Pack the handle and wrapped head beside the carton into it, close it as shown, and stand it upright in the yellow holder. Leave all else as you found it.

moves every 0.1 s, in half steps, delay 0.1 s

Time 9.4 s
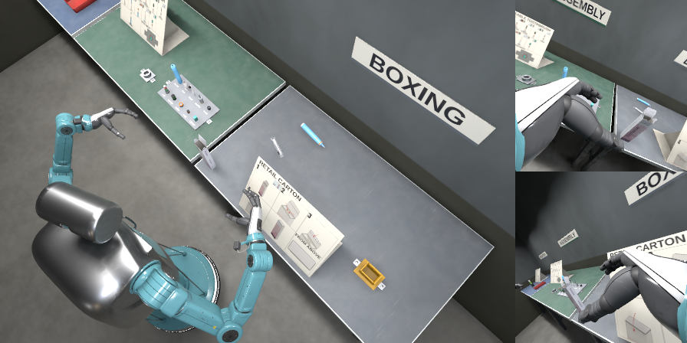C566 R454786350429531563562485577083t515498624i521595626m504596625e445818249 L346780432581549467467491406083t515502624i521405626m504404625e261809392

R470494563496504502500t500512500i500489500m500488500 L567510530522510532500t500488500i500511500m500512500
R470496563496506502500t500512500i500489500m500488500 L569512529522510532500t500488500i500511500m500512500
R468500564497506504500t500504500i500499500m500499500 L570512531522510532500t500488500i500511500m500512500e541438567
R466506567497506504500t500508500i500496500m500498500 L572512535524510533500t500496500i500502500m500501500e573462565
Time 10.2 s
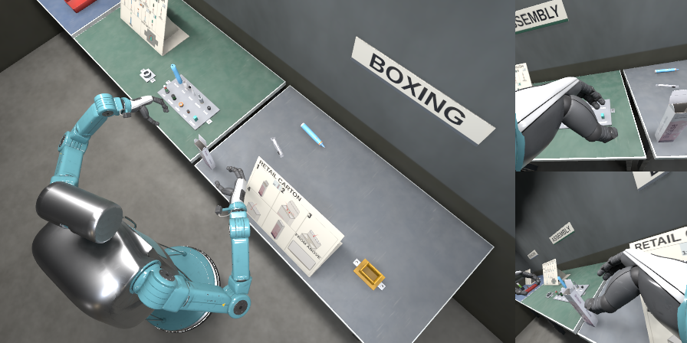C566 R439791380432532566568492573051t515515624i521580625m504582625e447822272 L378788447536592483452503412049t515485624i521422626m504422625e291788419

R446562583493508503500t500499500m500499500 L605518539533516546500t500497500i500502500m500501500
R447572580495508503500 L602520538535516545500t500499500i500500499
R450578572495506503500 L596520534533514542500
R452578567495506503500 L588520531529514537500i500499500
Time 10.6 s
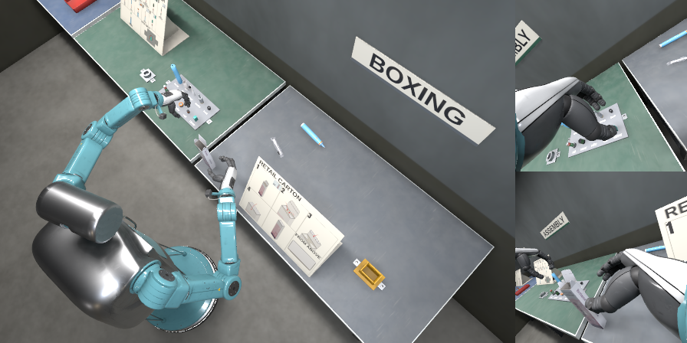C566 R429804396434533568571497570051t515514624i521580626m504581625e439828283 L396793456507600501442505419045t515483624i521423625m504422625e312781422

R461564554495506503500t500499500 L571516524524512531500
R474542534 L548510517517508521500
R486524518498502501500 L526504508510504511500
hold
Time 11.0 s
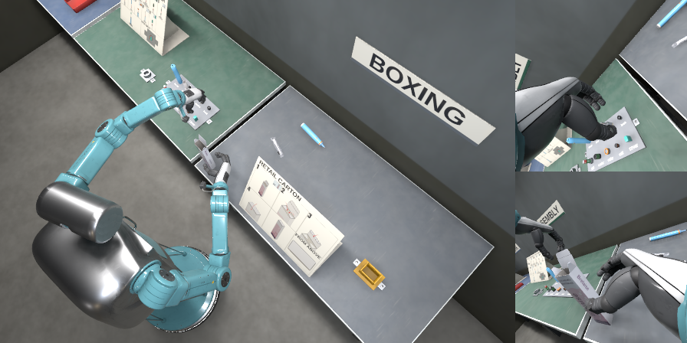C566 R422816406436534569573500568052t515514624i521580626m504581625e428832290 L408795461486598516435503424046t515483624i521422625m504423625e333774418

L504500500
hold
R500500500t500501500i500499500
R495502504t500505500i500495500m500495500
R490506511
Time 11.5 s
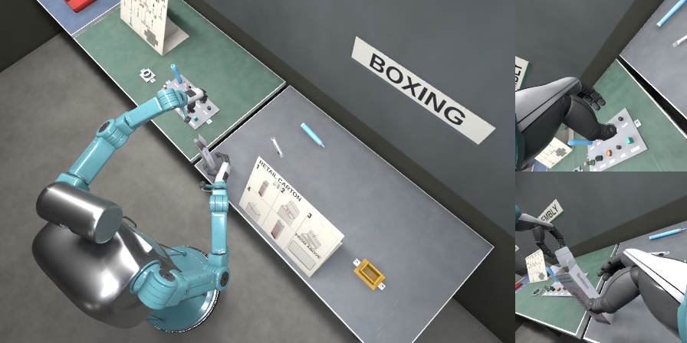C566 R422816406436534569573500568051t515514624i521579626m504581625e427832291 L409795461487598516435504424046t515483624i521422625m504423625e333774418

R482510522t500505500i500496500m500495500e502496513
R469516532501502502500t500502500m500499500e509490518
R466518536t500507499i500495499m500498500e508490523
R470518534t500501500i500498500m500499500e504492522
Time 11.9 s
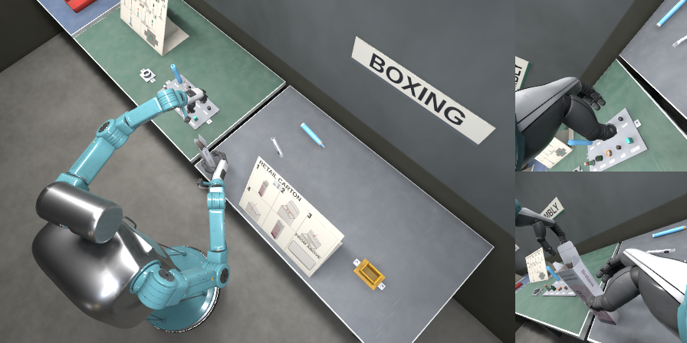C566 R417819411436534569574500568041t515519624i521575626m504576625e428831294 L409795461487598516435504424046t515483624i521422625m504423625e333774418

R479512526i500501500e500494520
R487506515i500502500
R492502506t500498500
hold
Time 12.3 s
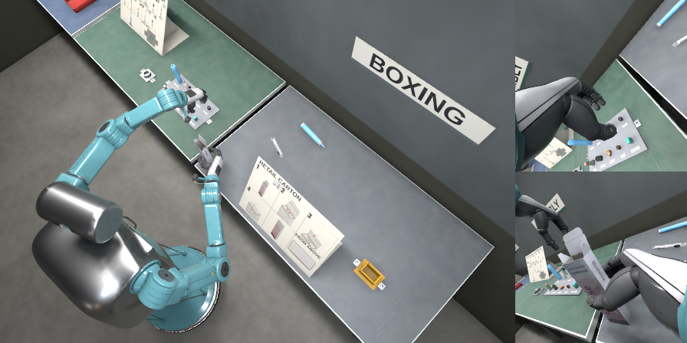C566 R413821416436534570574500567039t515520624i521574625m504575625e427830297 L409795461487598516435504424046t515483624i521422625m504423625e333774418

R500502500
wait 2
Rt500505500i500496500m500495500
hold
Ri500496500m500495500
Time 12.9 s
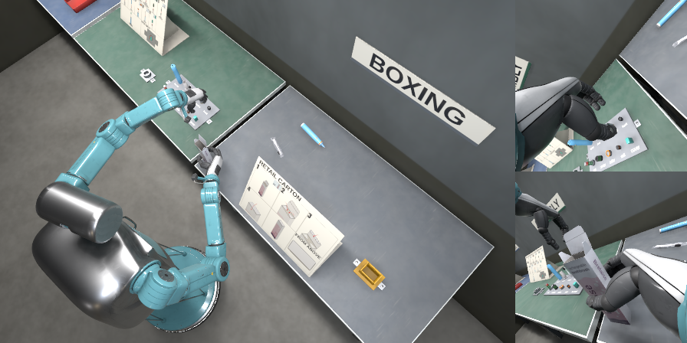C566 R412821416436534570574500567039t515520624i521573625m504574625e427830297 L409795461487598516435504424046t515483624i521422625m504423625e333774418

Rt500504500i500496500m500495500
Rt500503500i500496500m500495500
Rt500503500i500496500
Rt500499500i500501500m499500500
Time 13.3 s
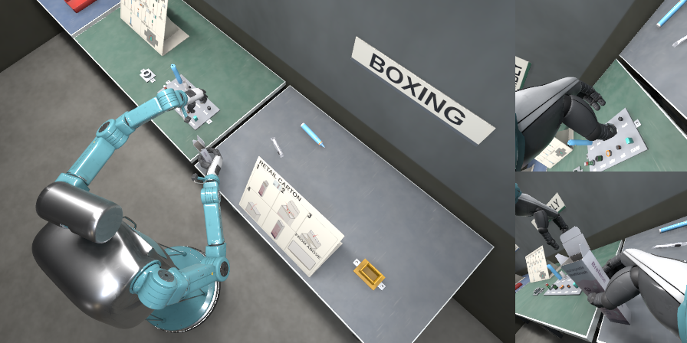C566 R413821416437534570574500567027t515525624i521567625m504567625e427830297 L409795461487598516435504424046t515483624i521422625m504423625e333774418

Rt500505499i500498499m500499499
Rt501511498i500495499m500497499
Rt501514496i500492498m501495498
R500494500t501512497
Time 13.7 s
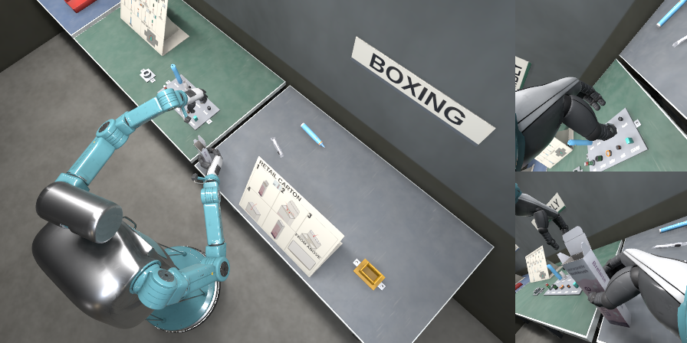C566 R413821416437534570574500567024t515527624i521566625m504566625e427830297 L409795461487598516435504424046t515483624i521422625m504423625e333774418

R500488500t501512497i499491498m500494498e512492503
R505468496e529484501
R509446487e534482502
R517424474i500492498
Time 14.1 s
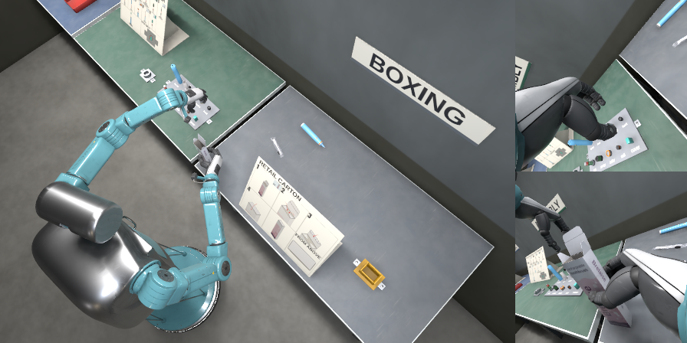C566 R413816416437534570574500567023t516528624i521565625m504565625e432828298 L409795461487598516435504424046t515483624i521422625m504423625e333774418

R527406463
R531398454
R535394452
R535392452e559454503
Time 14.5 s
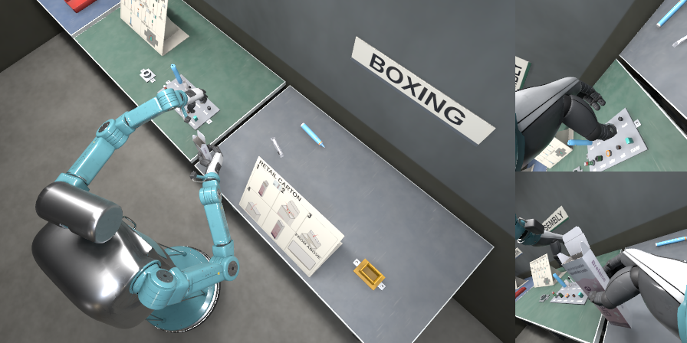C566 R419796407437534570574500567023t516528624i521565625m504565625e441822298 L409795461487598516435504424046t515483624i521422625m504423625e333774418

R534392451
R536392450
R536394450
R534394451
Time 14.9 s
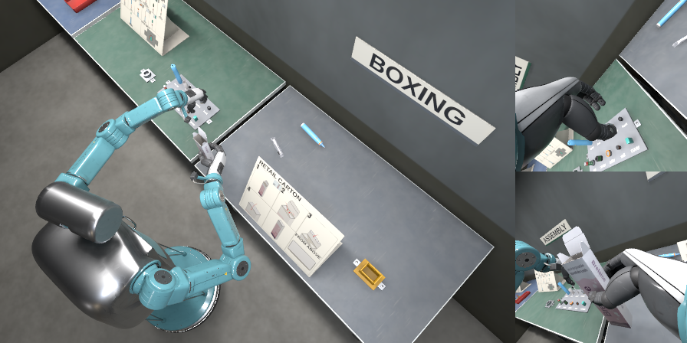C566 R427773396437534570574500567023t516528624i521565625m504565625e453810299 L409795461487598516435504424046t515483624i521422625m504423625e333774418

R535394452
R535396452
R534400455t500511497i500493498m500496499
R527418463
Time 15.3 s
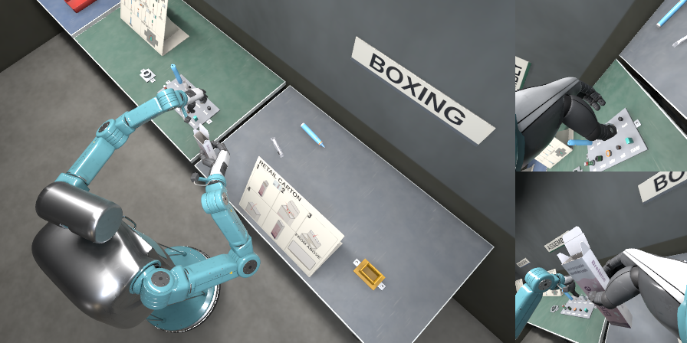C566 R434750386437534570574500567023t516528624i521565625m504565625e462796301 L409795461487598516435504424046t515483624i521422625m504423625e333774418

R517444474
R509472487
R505490496
hold
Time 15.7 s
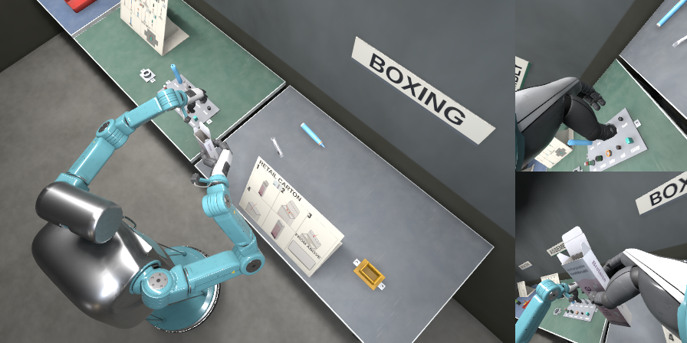C566 R437740381437534570574500567023t515528624i521565625m504566625e464790301 L409795461487598516435504424046t515483624i521422625m504423625e333774418

hold
hold
B503498498
B511493494
B521486487
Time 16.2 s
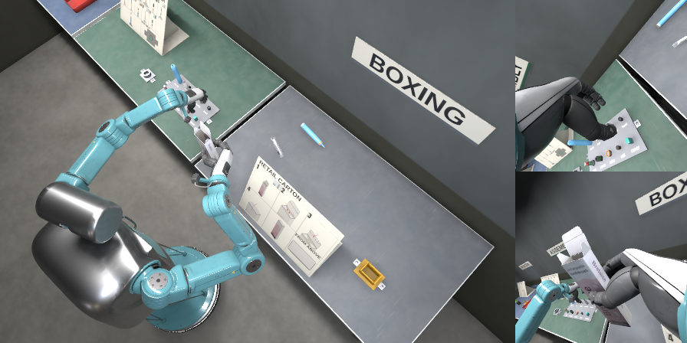C566 R438739381437534570574500567023t515528624i521565625m504566625e467790301 L410795461487598516435504424046t515483624i521422625m504423625e336774419

B531479481
B540474476
B546470473
B549467471
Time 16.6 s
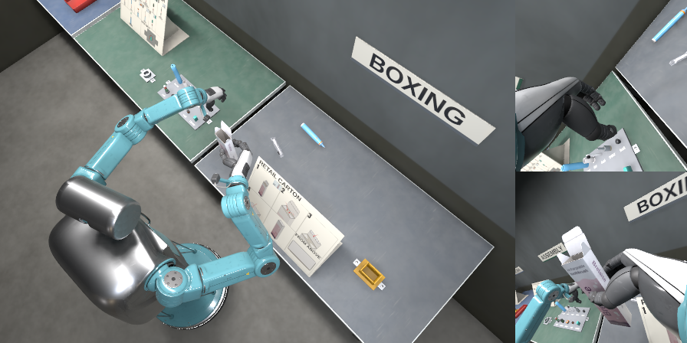C566 R461740380442534574578500562023t515528624i521565625m504566625e486790298 L438795462488598517430504429046t515483624i521422625m504423625e364774425

B550466469
B550466469
B547468471
B542472475
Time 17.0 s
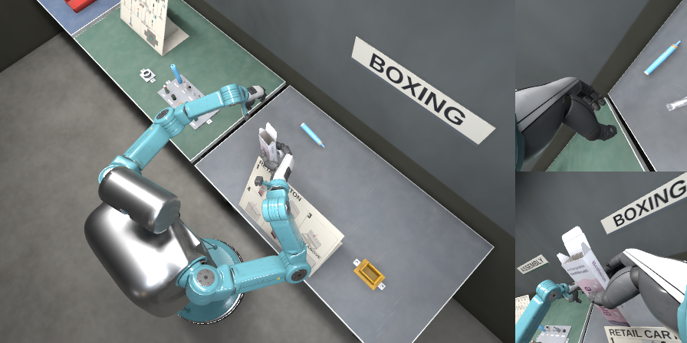C566 R495740375449534579584500554023t515528624i521565625m504566625e511790291 L480795459489598518424504436046t515483624i521422625m504423625e402774429

B535476479
B527482483
B518489489
B507496495
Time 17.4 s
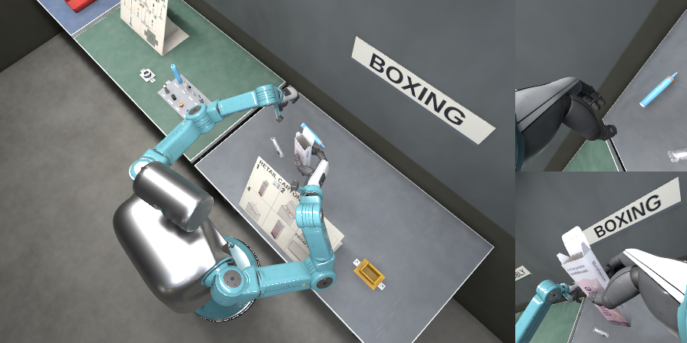C566 R517740371454533582587501549023t515528624i521565625m504566625e526790287 L507796455490598519420504440046t515483624i521422625m504423625e424774430

hold
hold
hold
hold
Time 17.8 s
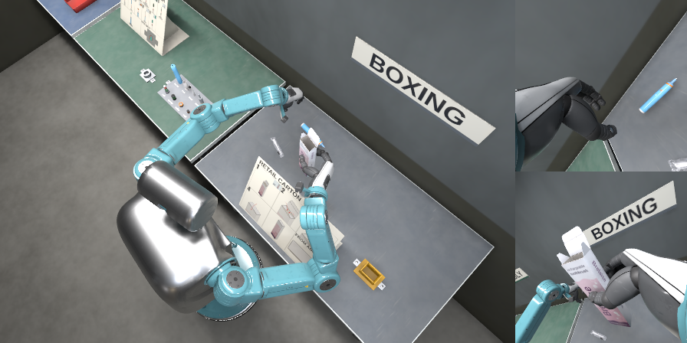C566 R517739370454534582587500549023t515528624i521565625m504566625e525790287 L507795455491598519419504441046t515483624i521422625m504423625e424774430

hold
hold
hold
hold
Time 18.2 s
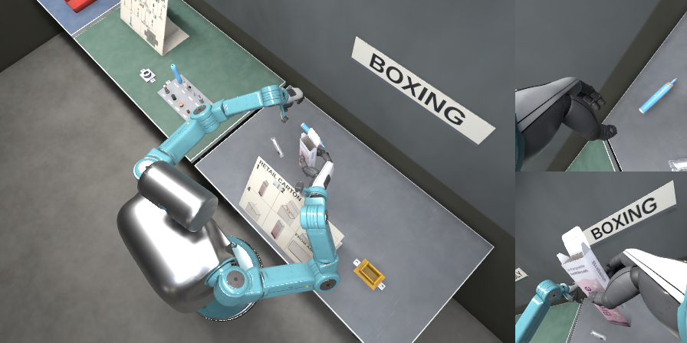C566 R517740370454534582587500549023t515528624i521565625m504566625e526790287 L508795455491598519419504441046t515483624i521422625m504423625e424774431

L504512500498500496500
L509528500497500493500
L516556501496502486500
L524578500493502481500
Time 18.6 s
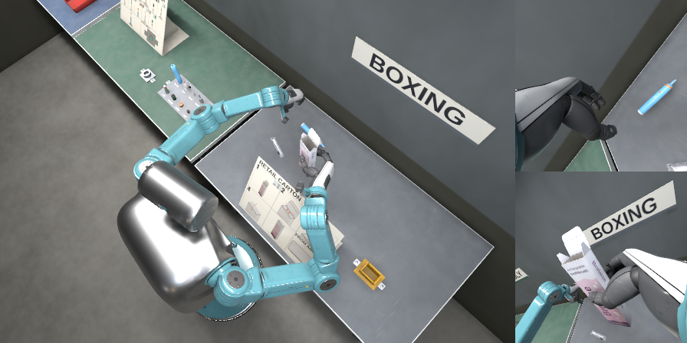C566 R517740370454534582587500549023t515528624i521565625m504566625e526790287 L509800455494598517420506441046t515483624i521422625m504423625e423778431

L529594500492502477500
L531600501491502476500
L531598501491502476500
L529588500492502479500
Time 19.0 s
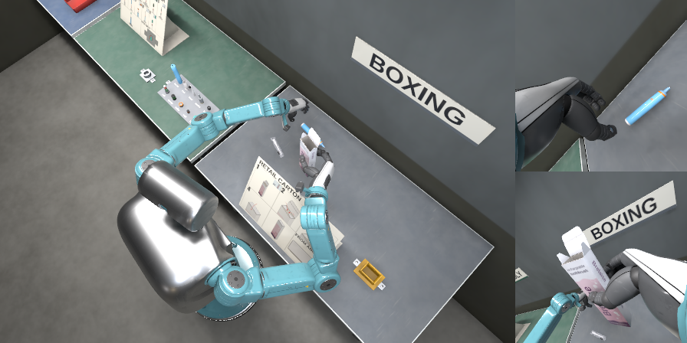C566 R517740371454534582587500549023t515528624i521565625m504566625e526790287 L516820455511599511420515442046t515483624i521422625m504423625e420791428

L521564499494500483500
L513540500497500488500
Rt502511498 L504518500
L500508500
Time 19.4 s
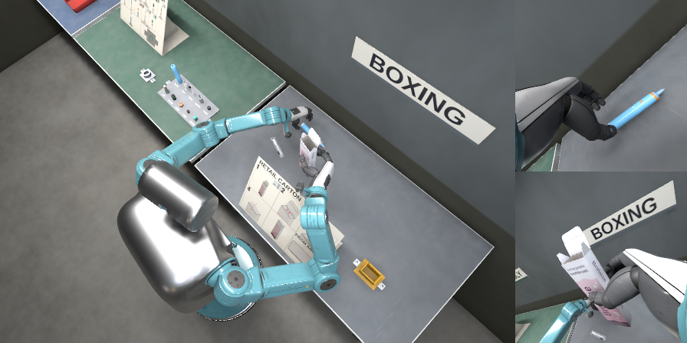C566 R517740370454534582587500549023t515528624i521565625m504566625e526790287 L521832455521598507422521441046t515483624i521422625m504423625e420797425

L500500500
hold
Rt501510497
Rt500509498i499494498m501497499
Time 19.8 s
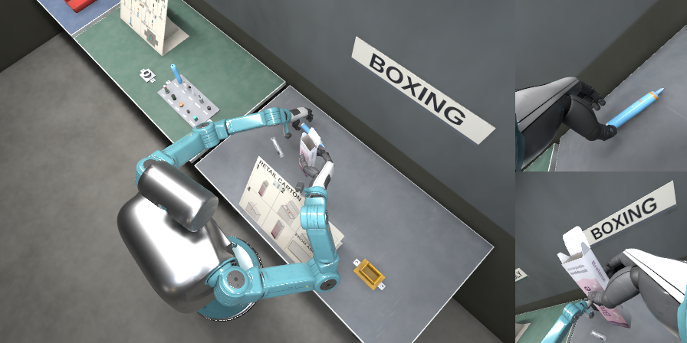C566 R517740371454534582587500549023t516527624i521565625m504565625e526790287 L521832455521598507422521441046t515483624i521422625m504423625e419797425

Rt500508498 L503504501t500495500i500505500m500505500
L503512501
Rt501509498 L505526502t500499500i500501500m500501500e503502496
Rt501510497 L508542503502500499500t500495499i500503499m500502499e507506492
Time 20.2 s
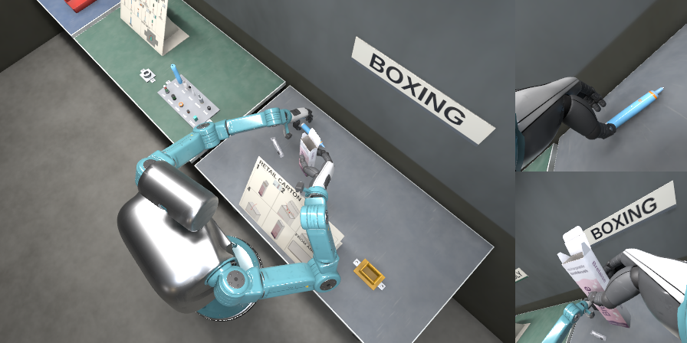C566 R517740370454534582587500549023t516527624i521565625m504565625e526790287 L521835455521598507422521441038t515479625i521426625m504427625e420797425

Rt501511497i500493498m500496499 L509548505t500499500i500501500m500501500
L509546505t500496500i500503500m500502500
Rt501512497i500492498 L506534504t500493499i500505500m500503500
Rt501513497 L504520500t500501500i500500501m499500500
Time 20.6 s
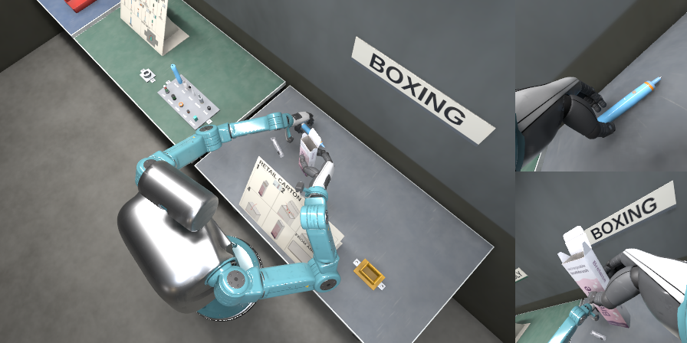C566 R517740370454534582587500549023t516527624i521565625m504565625e526790287 L523844456521597508422522441034t516477624i521428625m504428625e422798422

L503510501i500499500m500499500
Rt501512497
hold
hold
Rt500511498i500493498 Lt500498500i500502500m500503500
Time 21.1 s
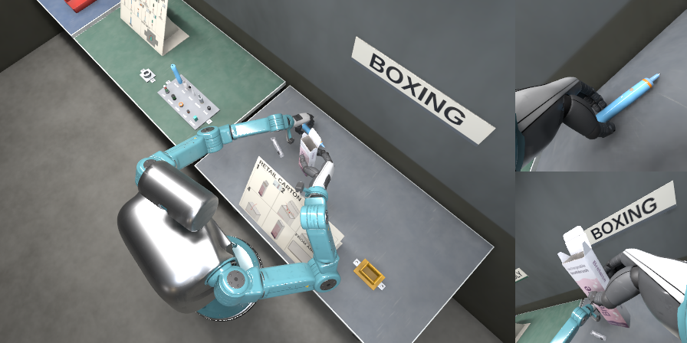C566 R517740371454534582587500549023t516527624i521565625m504565625e526790287 L524845456521597508422522441035t515478624i521428625m504427625e423799421

Lt500492500i500508500m500508500
Rt500510497 Lt500499500i500501500m499500500
Rt501510497 Lt500494499i500503499m500501499
Rt501509498i499494499m500497499 Lt500498500i500503500m500504500
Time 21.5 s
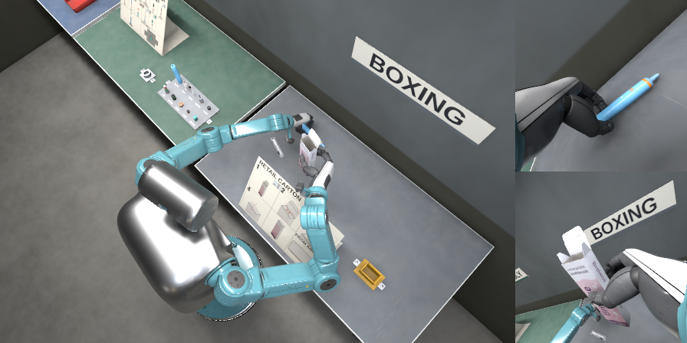C566 R517740371454534582587500549023t515527624i521565625m504565625e526790287 L524845456521597508422522441028t515474624i521432625m504430625e423799421

Lt500497500m500504500
Rt501511497i500493498m500496498 Lt500498501m500504501
Ri500493498m500496499 Lt500497500i500499500m500504500
Rt501510498i500494498 Lt500499500i500502500m500501500
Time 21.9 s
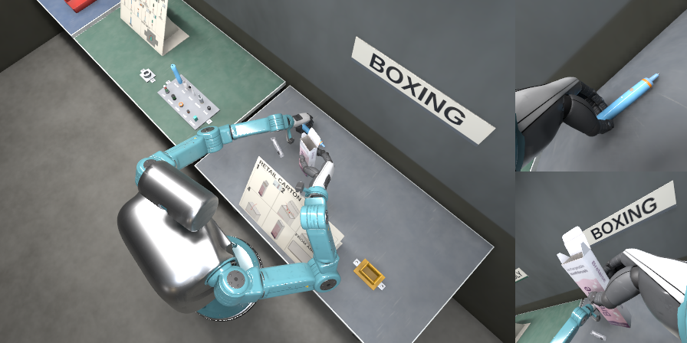C566 R517740370454534582587500549023t515527624i521565625m504565625e526790287 L524845456521597508422522441022t516471625i521435626m504435626e423799421

Rm500497499 Lt500494498i500506499m500501499
Lt501489496i500509497m500503498
Lt501487496i500509497m500504498
Lt501486496i499509497m500505498
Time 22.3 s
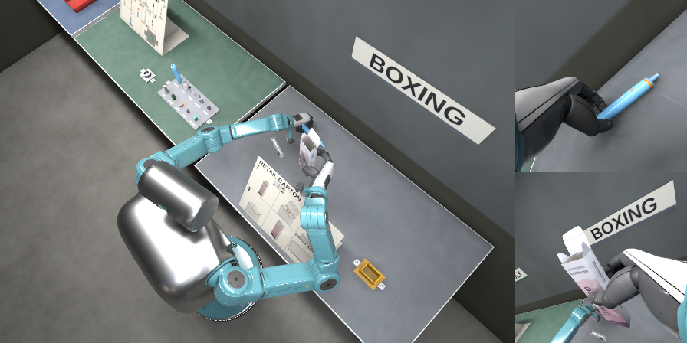C566 R517740371454534582587500549023t515527624i521565625m504565625e526790287 L524845456521597508422522441019t516470624i521436625m504436625e423799421

Rt501509498 L500494500
Ri500495499 L500484500500502500500
L503464501502504499500
L505450502504504500500
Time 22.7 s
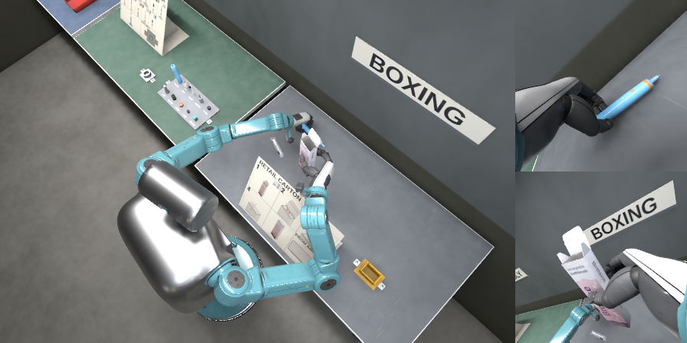C566 R517740371454534582587500549023t516527624i521565625m504565625e526790287 L524843456521597508421522442019t515470624i521436625m504436625e423799422

Rt500508498 L505454502504504500500
L507466501503504501500
L504482500
L502492499500502500500
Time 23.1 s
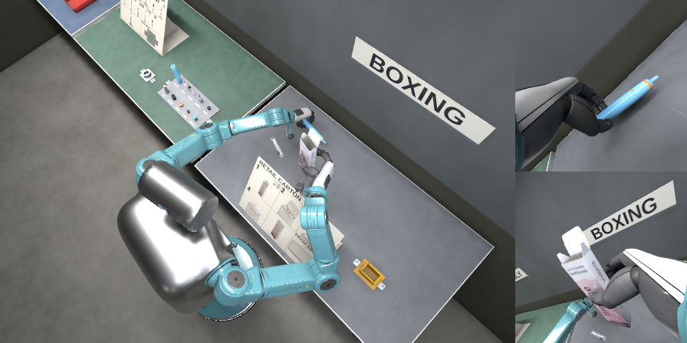C566 R517740371454534582587500549023t515527624i521565625m504565625e526790287 L525834456521597510420523445019t515470624i521436625m504436625e424795423

hold
hold
B499501500
B492505503
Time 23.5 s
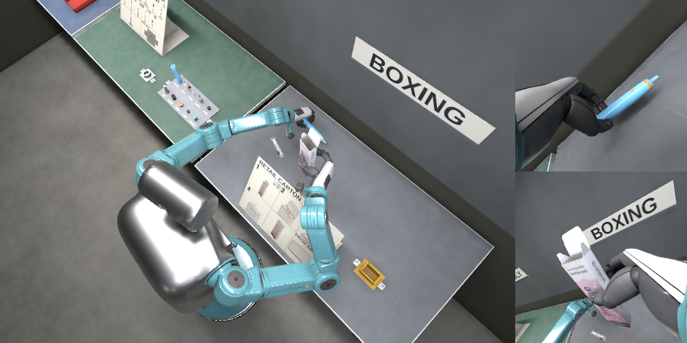C566 R517740371454534582587500549023t515527624i521565625m504565625e526790287 L525834456521597510419523445019t515470624i521436625m504436625e423795424

B479512509
B466519514
B458523517
B457523517
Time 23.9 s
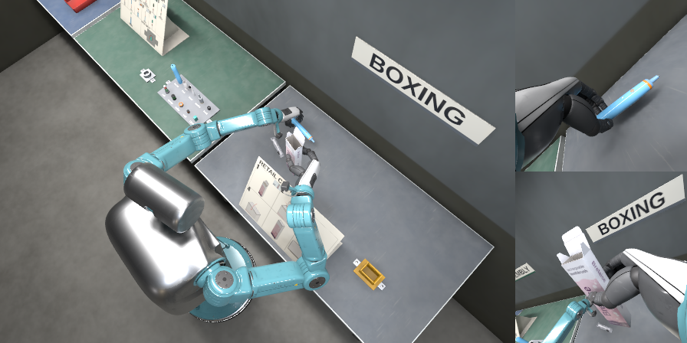C566 R500739372451534580585500552023t515527624i521565625m504565625e511790289 L504834458521597510422523442019t515470624i521436625m504436625e404795422

B463520515
B474515510
B488507505
hold
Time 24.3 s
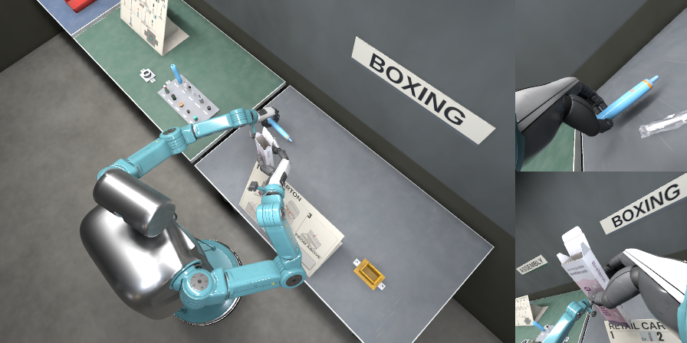C566 R483739373448534579584500555023t515527624i521565625m504565625e498790290 L484834459521597511424523440019t515470624i521436625m504436625e386795419

hold
hold
hold
hold
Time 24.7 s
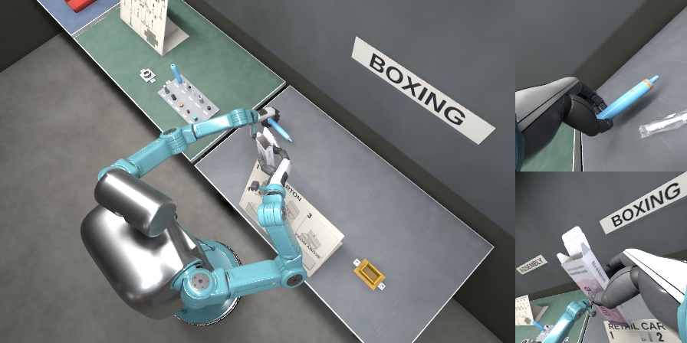C566 R484740373448534579584500555023t515527624i521565625m504565625e499790290 L486834459521597511424523440019t515470624i521436625m504436625e387795420

Lt500487496m501503499
hold
hold
R492512502499500503500 L499486494503504501500
